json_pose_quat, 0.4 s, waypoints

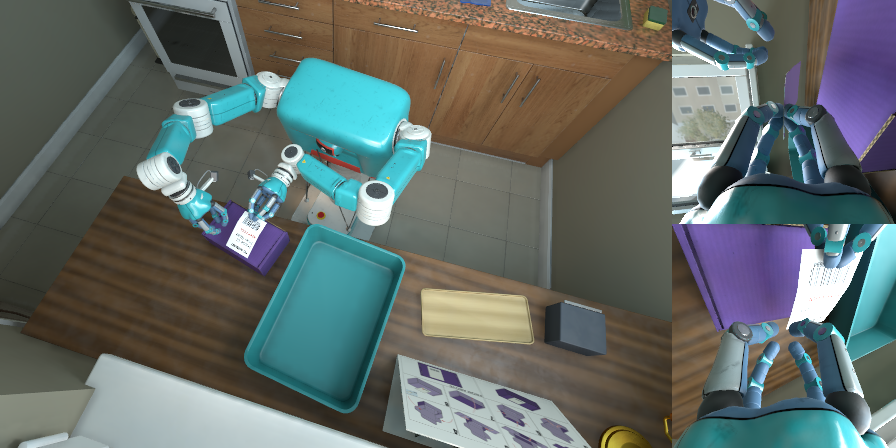R 617 -120 179, 4 38 -93, 77 58 27, 20, tips 0 -17 123, 17 0 123, 0 17 123, -17 0 123. L 546 -50 157, 99 -9 -10, -13 -70 -70, 1, tips 0 7 123, 7 0 123, 0 -7 124, -7 0 123. Base. Camera 812 324 991, -38 -17 -91, -43 90 1
{"right": {"position": [0.617, -0.120, 0.179], "rotation": [0.065, -0.424, -0.885, -0.181], "gripper": 0.020, "thumb": [0.000, -0.017, 0.123], "index": [0.017, 0.000, 0.123], "middle": [0.000, 0.017, 0.123], "ring": [-0.017, 0.000, 0.123]}, "left": {"position": [0.546, -0.050, 0.157], "rotation": [0.228, -0.672, 0.312, -0.631], "gripper": 0.001, "thumb": [0.000, 0.007, 0.123], "index": [0.007, 0.000, 0.123], "middle": [0.000, -0.007, 0.124], "ring": [-0.007, 0.000, 0.123]}, "base": [0.000, 0.000, 0.000]}

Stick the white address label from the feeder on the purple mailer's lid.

{"right": {"position": [0.621, -0.116, 0.180], "rotation": [0.064, -0.425, -0.884, -0.182], "middle": [0.000, 0.016, 0.123]}, "left": {"position": [0.537, -0.106, 0.149], "rotation": [0.224, -0.664, 0.314, -0.640], "gripper": 0.000, "thumb": [0.000, 0.001, 0.119], "index": [-0.002, 0.000, 0.119], "middle": [0.000, 0.001, 0.120], "ring": [0.004, 0.000, 0.117]}}
